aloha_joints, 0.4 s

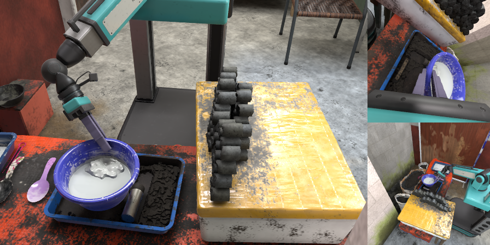R joints 31 64 41 47 -72 20, 578 -103 155, 36 60 -71, 83 15 54, 17. Torso joints 520. Camera 1301 236 864, -77 -11 -63, -14 99 0
[0.549, 1.122, 0.041, 0.825, -1.263, 0.351, 0.13, 0.520]

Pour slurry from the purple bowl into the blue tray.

[0.559, 1.117, 0.040, 0.857, -1.260, 0.301, 0.00, 0.521]
